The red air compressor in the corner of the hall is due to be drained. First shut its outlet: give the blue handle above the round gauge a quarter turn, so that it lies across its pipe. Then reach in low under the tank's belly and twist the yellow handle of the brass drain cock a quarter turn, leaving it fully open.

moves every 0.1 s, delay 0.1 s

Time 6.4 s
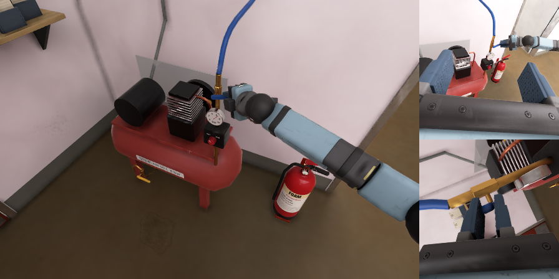C548 R516614401463541584510591460018e600598289 L389545355583507556556498417094e356613259

R502523502496500520500
R501523502496500519500e490522485
R500522503497499515500e486521486
R499521503497499511500e488515490
R499519503496500506500e494506496
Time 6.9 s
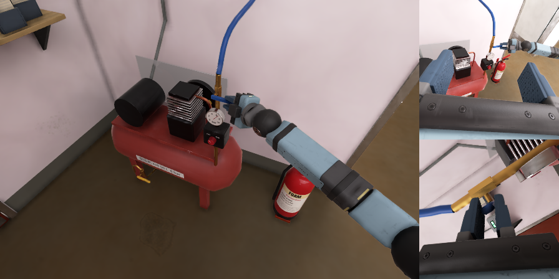C548 R516618401451524584482591463018e595610280 L389545355583507556556499417094e355613260

hold
hold
hold
R500512503496500503524e496504498 L502513506502501503500
R500506502e494506496 L504526509505501507500
R503500498e500505494 L506538513508501510500
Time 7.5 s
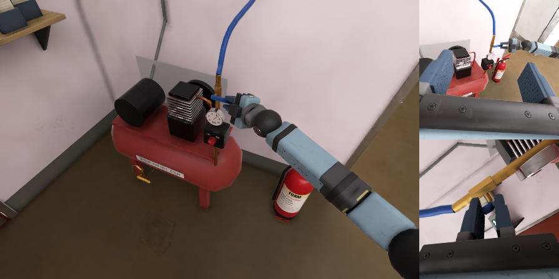C548 R516619401451525583481590462024e594612279 L389547355583507555556501417094e356614259

R508491490e509504491 L508544514510502513500
R517493483e518505486 L509548515509502514500
R524497482e526504483 L508550519508502514500
R533500487e532498486 L508550519508501513500
R538501494e535490491 L508549518508501513500
